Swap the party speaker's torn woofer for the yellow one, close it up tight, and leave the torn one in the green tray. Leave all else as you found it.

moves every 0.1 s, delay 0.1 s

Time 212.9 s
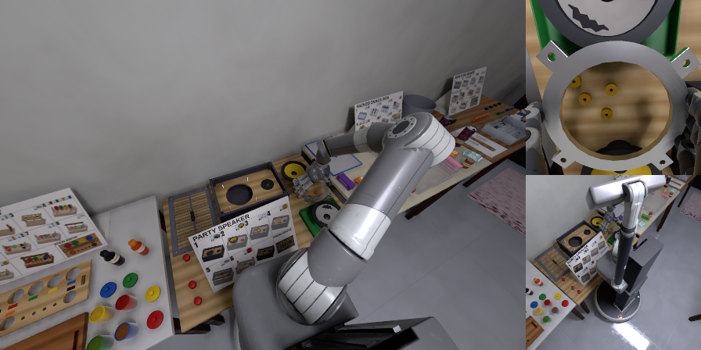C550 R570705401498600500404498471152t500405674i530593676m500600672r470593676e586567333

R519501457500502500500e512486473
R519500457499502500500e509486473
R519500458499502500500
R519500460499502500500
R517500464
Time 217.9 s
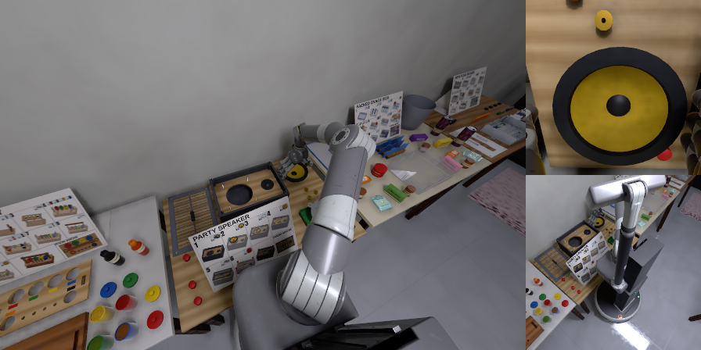C550 R552714443502600501407502464152t500396669i530602671m500602671r470602671e567593359

hold
Rt500506503i500497502m500495503r500497502
hold
Rt500504503i500497503m500496503
Rt500501501i500497502m500501499r500497502
R500500500t500502502i500496503m500501499r500497502
Rt500505503i500494503r500497502
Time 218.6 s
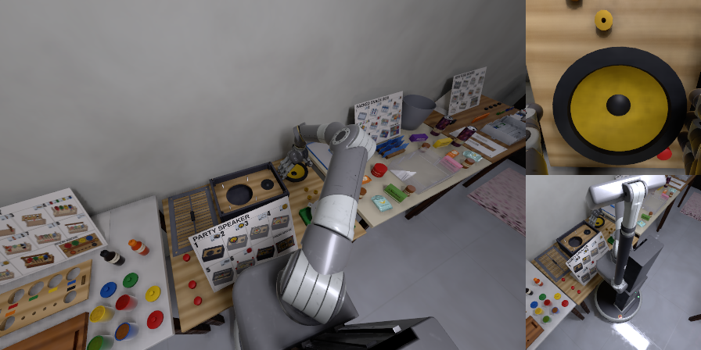C550 R552714443502600501407502464152t500400672i530599674m500599673r470598673e568593359

Ri500495503r500497502
Rt500505503i500495503m500501500r500497502
Rt500504502i500501500r500497502
Rt500504502i500500499r500496503
Rt500504501r500496502
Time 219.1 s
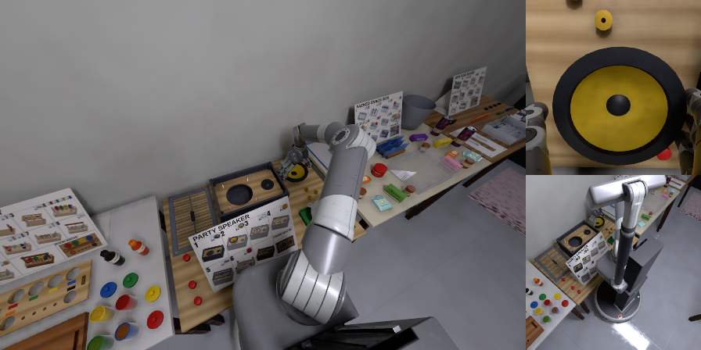C550 R552714443502600501407502464152t500406675i530594677m500601672r470594676e568593359

Rr500500499
Rt500501500i500502499r500500499
Rt500499500i500503499
Rr500502499
Rt500501500r500502499
hold
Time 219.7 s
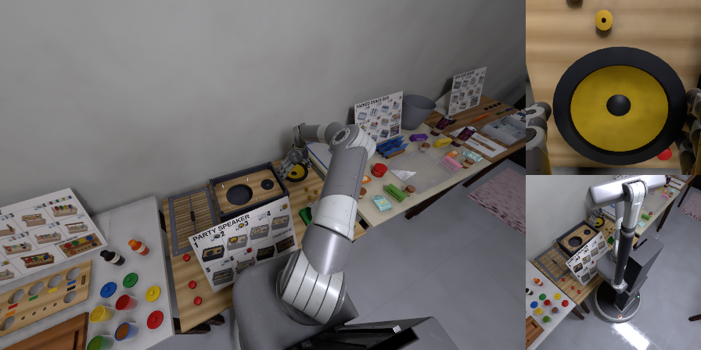C550 R552714443502600502407502464152t500409676i530597675m500601672r470595675e567593359

Rt500501500
Rt500499500r500502500
Rt500498500
Rr500501500
Rt500501500
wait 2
Rt500498500
hold
Rt500500499
Rt500503500
Rt500501500
Rt500497500
hold
Rt500501500
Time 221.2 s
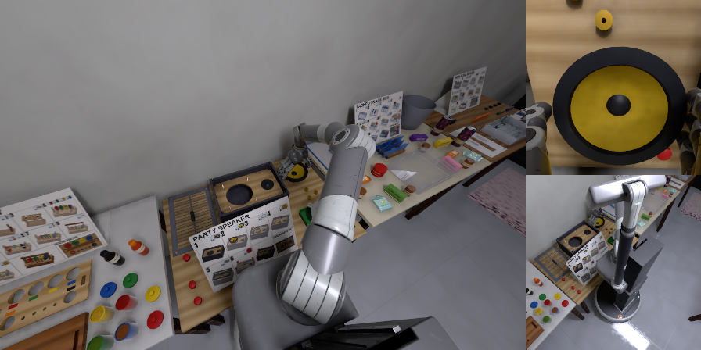C550 R552714443502600502407502464152t500408676i530597675m500601672r470597675e567593359

Rt500505500
Rt500504500
Rt500499500
Rt500494499
Rt500497500
Rt500502500
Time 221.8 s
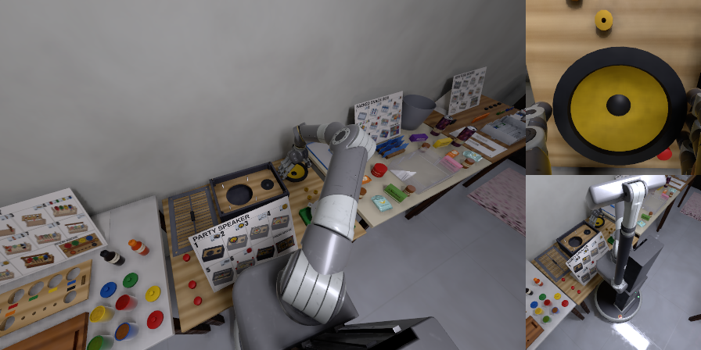C550 R552714443502600502407502464152t500408676i530597675m500601672r470597675e567593359

Rt500505501
Rt500502500
Rt500498500
Rt500497500
Rt500499500
Rt500503500
hold
Rt500500499
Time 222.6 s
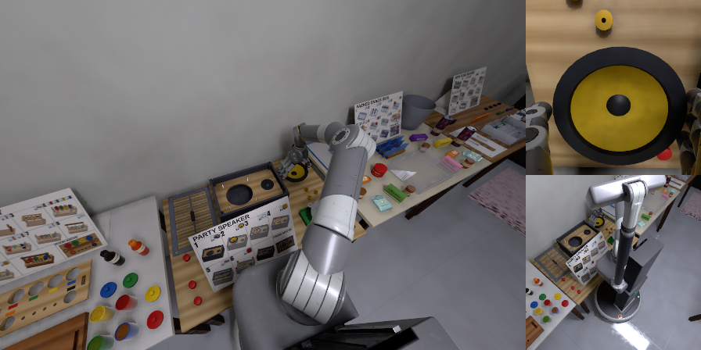C550 R552714443502600502407502464152t500410677i530597675m500601672r470597675e567593359

Rt500497500
Rt500496500
Rt500500499
Rt500505500
Rt500505500
Rt500500499
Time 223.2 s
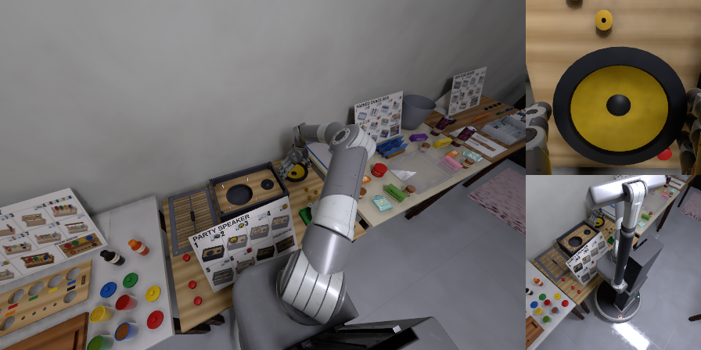C550 R552714443502600502407502464152t500410676i530597675m500601672r470597675e567593359

Rt500496500
Rt500493499
Rt500498500
Rt500504500
R500499500
R500497500t500501500
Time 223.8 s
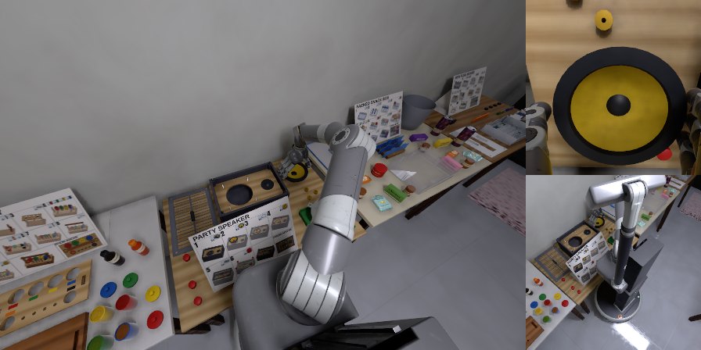C550 R552714443502600502407502464152t500410676i530597675m500601672r470597675e567593359

R500495500t500495499
R500494500
R500492500t500499500
R500490500t500503501
R500484499
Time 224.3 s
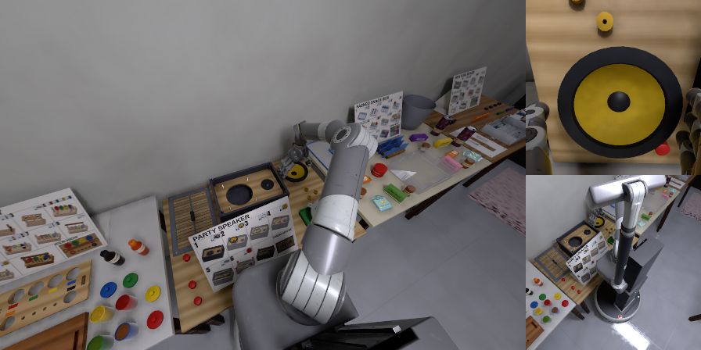C550 R552710443502600502407502464152t500407675i530597675m500601672r470597675e567591358

R499477499
R499466499t500499500
R499457499t500499500e501477490
R496452497e500474488
R490452493t500502500e496471487
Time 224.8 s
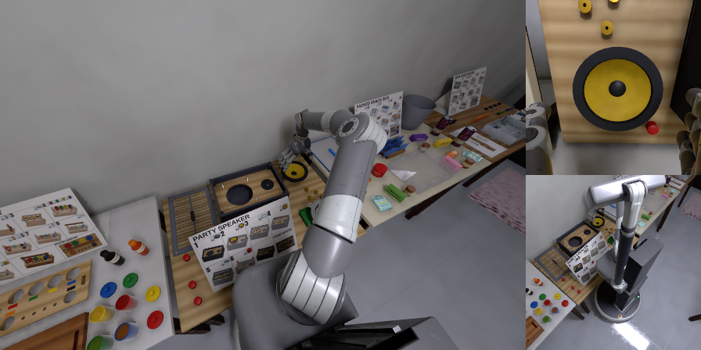C550 R551693442502600502407502464152t500408676i530597675m500601672r470597675e568581355

R481454488e492468486
R473459483t500501500e490469485
R467467479t500498500e489471486
R462475476e488474487
R459481475t500500499e487477488
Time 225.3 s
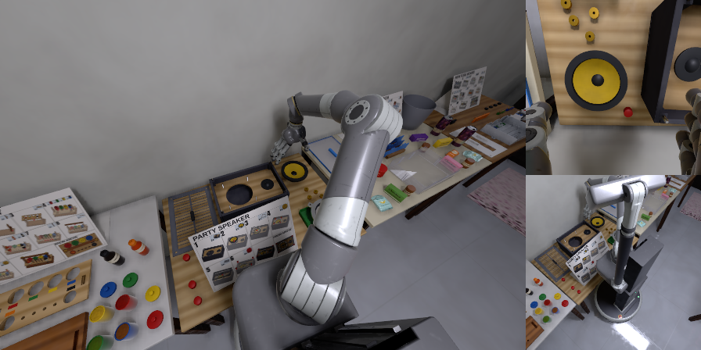C550 R538671434502600502407503464152t500408676i530597675m500601672r470597675e564564346

R457486474t500502500e486480490
R456490473e485483491
R456493472t500498500e485485492
R456496472e485487494
R456497473t500499500e484489495
